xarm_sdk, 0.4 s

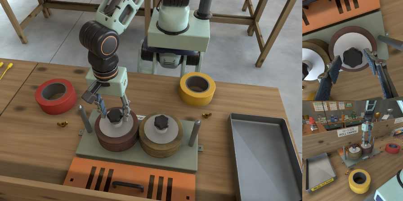R 523 -143 162, 1 0 -100, -3 -100 0, 62. Base. Camera 909 30 729, -63 -9 -77, -15 99 1
arm.set_servo_cartesian([523.2, -143.3, 162.2, -180.0, -0.6, -1.5])
arm.set_gripper_position(381)
base.move(0.0, 0.0, 0.0)

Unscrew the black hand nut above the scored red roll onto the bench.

arm.set_servo_cartesian([522.9, -144.0, 162.3, -180.0, -0.6, -2.2])
arm.set_gripper_position(221)
base.move(0.0, 0.1, 0.0)
